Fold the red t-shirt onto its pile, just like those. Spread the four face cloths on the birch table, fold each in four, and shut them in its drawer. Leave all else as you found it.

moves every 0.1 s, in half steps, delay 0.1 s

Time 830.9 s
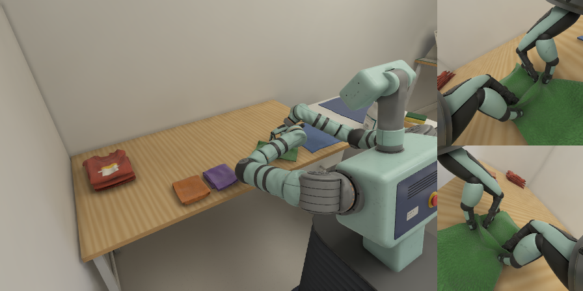C533 R567682518493596474400495508007t513523605i517540605m504545605e653658492 L561681501510596525584505446014t513479606i519457606m504448606e521648427

Ri497478487m500490495 Lt503466485i496522488m500512494
Rt504535483i497477486m501489495 Lt503464482i495524486m500513494
Rt504535483i496476486 Lt503465483
Li495524486m500508497
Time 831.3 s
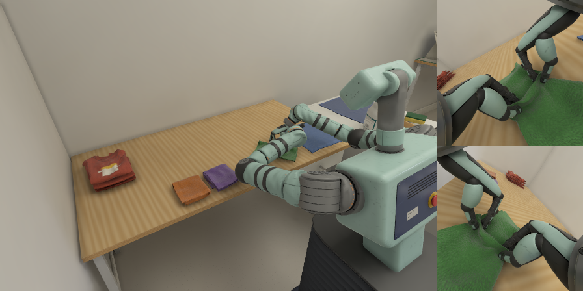C533 R567682518493596474400495508004t514525604i518541605m506544604e653658492 L561682501510596525584505446005t514474604i519458605m504454603e521648427

R501508498i496475485 L499504497
Rt503536482m497490495 Li495525485m500508497
L499506497t504466483i495526485
hold
Lm501508497
Lt504465482m501509496
L501508498
hold
L499506497
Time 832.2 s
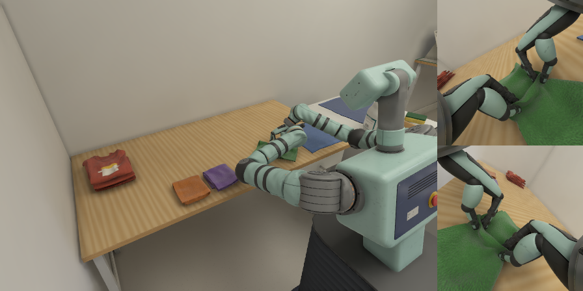C533 R567682518493596474400495508004t514525604i518541605m506543604e653658492 L561682501510596525584505446004t514473604i519458606m502455603e521648427

hold
L499508497
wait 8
R501494498 L499492497
R501480498 L499478497
R501468498m498489494 L501466498
R504458497 L503458495501500498500
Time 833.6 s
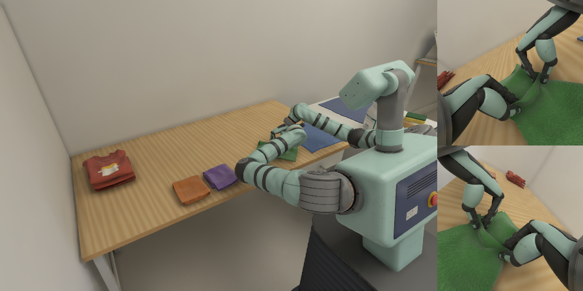C533 R567680518493596474400495508004t514526604i518541605m506544605e653657493 L561680501510596524584505446004t514473604i519458606m502456604e521647428

R504454493 L503454490
R502456492499500497500 L502454492
R501458494 L501458494498500499500
R501460494499502497500 L499462493497500496500
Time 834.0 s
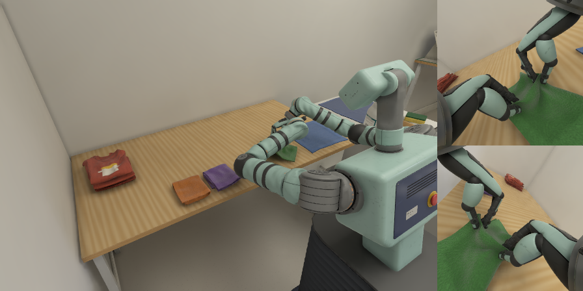C533 R567671518494596474400496508004t514526604i518541605m507543605e654653495 L562671500511596525584504446004t514473604i519458606m502456604e520643429

R503474495 L499474493
hold
hold
hold
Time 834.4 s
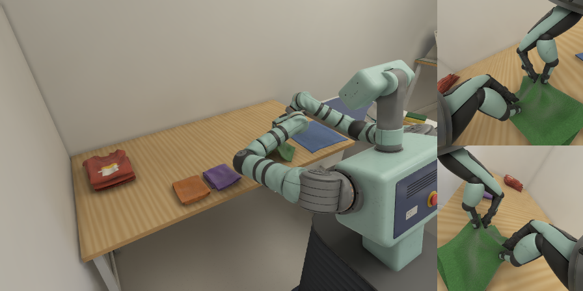C533 R568666517495596474400497509004t514526604i518541605m507543605e654650497 L561666499513596524584502446004t514473604i519458606m502456604e520640430

hold
hold
R497486489498504499500 L495486488500504500500
R495474481499508497500 L490474481499508497500
R494466474500510496500 L488466477499510497500
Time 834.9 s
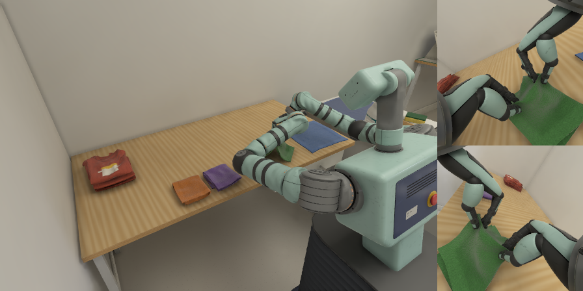C533 R567665516495596473401497510004t514526604i518541605m507543605e654649497 L561665499513596524583502445004t514473604i519458605m502456604e519640429

R493464471497510496500 L485464473499512497500
R491462470497512496500 L483462472497512496500
R491462467498512495500 L483462470496514495500
R490464465498514495500 L482464467497514494500
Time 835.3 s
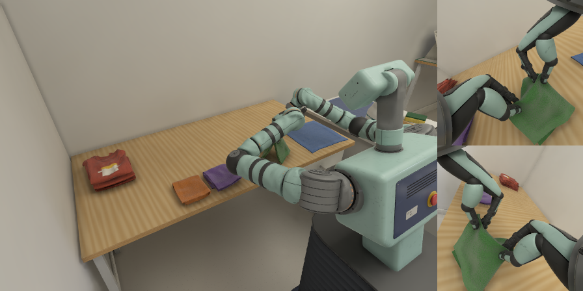C533 R565658511495596473402501518003t513526604i518541605m507543605e654645498 L558657494517596521578500438004t514473604i519458605m502456603e513636425

R487466461496514495500 L478468465498514495500
R487470458496514495500 L476472461497516496500m502508496
R485478453496516495500 L475478459496516495500
R480484450496516495500 L470484456494516494500
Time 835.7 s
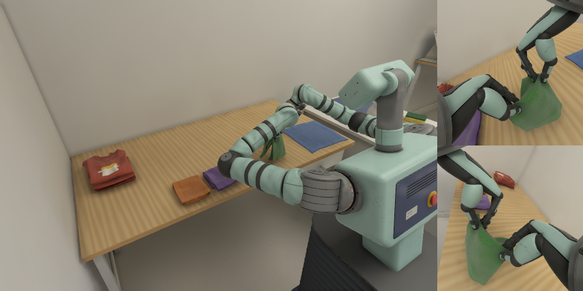C533 R563651502496596471404505529003t513526604i518541605m507543605e652640500 L553651486523596517571496429004t514474604i519458605m502456603e505634418

R475488447497516494500e468490496 L464488453494516494500t503464482
R469490441497516494500 L458492447497518494500
R464492437496518495500 L453492444497518494500m500508496e469524432
R462492433494518494500 L451492443494516494500e473520433
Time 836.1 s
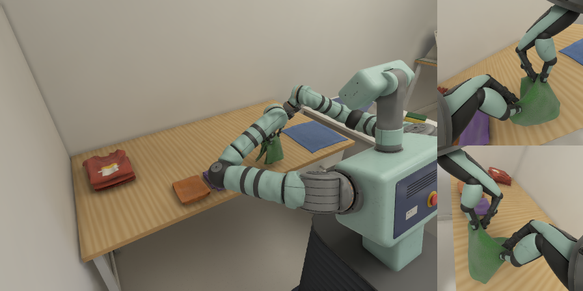C533 R557648491497595469409510541003t512526604i518540605m507543605e646636499 L546648476530595511560490421004t515473605i519458605m504456603e497635405

R462492433494516494500 L454492443493516496500e477512430
R468492434494516494500 L460492444493518496500e481508432
R478494437494516494500 L468494446494518494500m501508496e484508438
R488496443493516496500 L480496450492516493500e489506450
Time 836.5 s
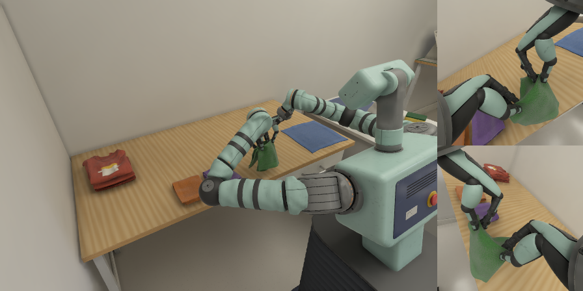C533 R548647476497594465416516552003t511526604i518540605m507543605e636631497 L535647463534594503549485414004t515474605i519458605m503457603e492638389

R500496447493514496500i496477486 L492498457491514495500
R517500448490514492500 L510500457490514494500
R530504446489514491500 L523502455489516491500
R536508442486514492500 L529508452487516490500
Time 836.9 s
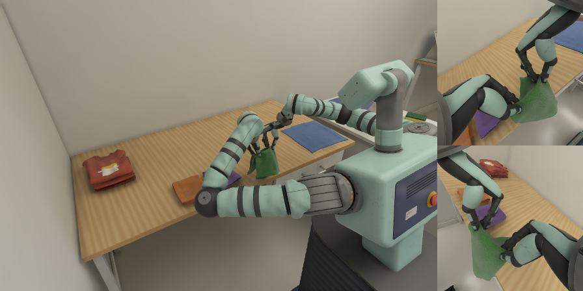C533 R548647463496592461424523561003t511526604i518540605m507543605e632627495 L533647452539592493538478410003t515474605i519458605m503457603e489638379

R537514441486512492500 L533514449484514491500e499504481
R535518446487510490500 L529518452484512491500e501510482
R530520455487508490500 L525522459486510492500e501512482
R520524468490506494500t507536482 L518524471490506494500
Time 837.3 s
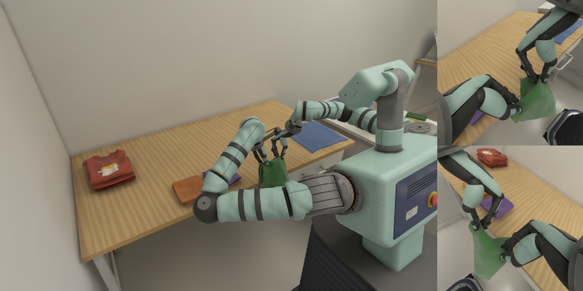C533 R555651451497588452432533565003t510526604i518539605m507543605e633625496 L539651441544588480526466410003t515474605i519459605m503457603e489638373

R512526482491504495500 L511526483493502496500
R508530490e502534497 L507532492495500497500t503463481
R505534496497500498500 L505536496497500498500
R504540497497500498500 L504538497497500498500
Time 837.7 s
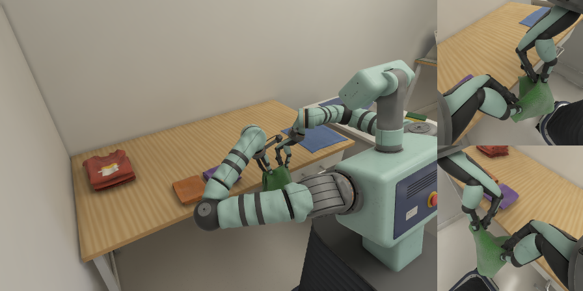C533 R558657445499585447436540565003t510526604i518539604m507543605e633629495 L542657436546585473523460411003t515474605i519459605m503458603e490642370

R505540498 L504538497e512538495
R505538498498498499500 L502538497e515540494
R504534497 L502534497e515534494
R503518499 L503518499
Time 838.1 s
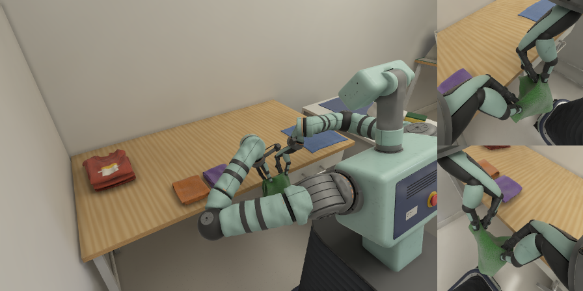C533 R558667445500584445436542564003t510526604i518539604m507543605e634637495 L542667436547584472522458412003t515474605i519459605m503458603e492649368

L503504499499500502500
R503498499
hold
hold
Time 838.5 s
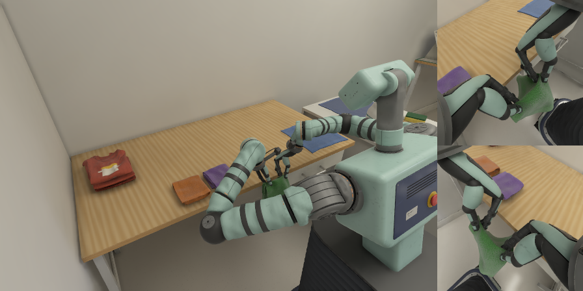C533 R558669445500583445436542564003t510526604i518539604m507543605e635639494 L542670436547584472522458412003t515474605i519459605m503458603e493651368

hold
R504496500 L502496501
hold
hold
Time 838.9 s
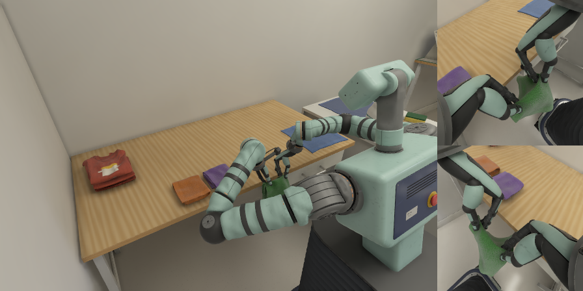C533 R558669445500583445436542564003t510526604i518539604m507543605e635639494 L542670436547584472522458412003t515474605i519459605m503458603e493651368

hold
hold
hold
hold
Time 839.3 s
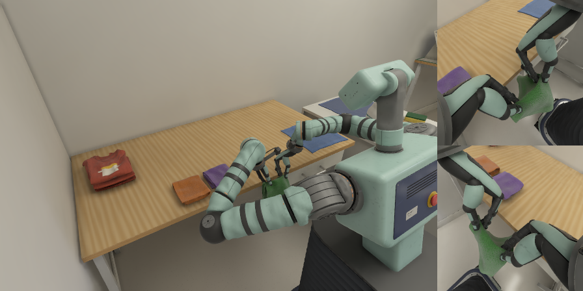C533 R558669445500583445436542564003t510526604i518539604m507543605e635639494 L542670436547584472522458412003t515474605i519459605m503458603e493651368

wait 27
R500500509502500501500 L498500508
R495504518 L493504517
R489508524502500501500 L490506522502502501500
R488508525503500502500 L486506524504502500500
